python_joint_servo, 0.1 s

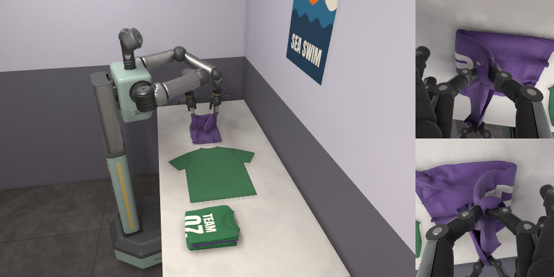R joints 96 -10 -106 87 -72 -2 112, 460 144 944, 15 5 -99, 25 96 8, 1, tips 0 -11 143, 23 78 145, 0 7 145, -23 85 143. L joints 101 7 -121 69 -71 19 -133, 609 99 943, -3 10 -99, -25 -96 -9, 1, tips 0 12 144, 23 -77 145, 0 -7 145, -23 -78 145. Torso joints 787. Base. Camera -173 -1610 1939, 33 78 -54, 92 -40 -1
right.servo_j([1.677, -0.176, -1.846, 1.521, -1.252, -0.039, 1.963])
right.gripper.move(0.001)
right.move_thumb(0.000, -0.011, 0.143)
right.move_index(0.023, 0.078, 0.145)
right.move_middle(0.000, 0.007, 0.145)
right.move_ring(-0.023, 0.085, 0.143)
left.servo_j([1.756, 0.125, -2.113, 1.210, -1.247, 0.328, -2.319])
left.gripper.move(0.001)
left.move_thumb(0.000, 0.012, 0.144)
left.move_index(0.023, -0.077, 0.145)
left.move_middle(0.000, -0.007, 0.145)
left.move_ring(-0.023, -0.078, 0.145)
torso.move(0.787)
base.move(0.000, 0.000, 0.000)

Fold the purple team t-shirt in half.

right.servo_j([1.677, -0.178, -1.847, 1.518, -1.251, -0.038, 1.961])
right.gripper.move(0.000)
right.move_thumb(0.000, -0.005, 0.141)
right.move_index(0.023, 0.077, 0.145)
right.move_middle(0.000, -0.001, 0.141)
right.move_ring(-0.023, 0.088, 0.140)
left.servo_j([1.755, 0.126, -2.114, 1.208, -1.246, 0.328, -2.322])
left.gripper.move(0.000)
left.move_thumb(0.000, 0.005, 0.142)
left.move_middle(0.000, 0.003, 0.141)
base.move(0.000, -0.001, -0.001)
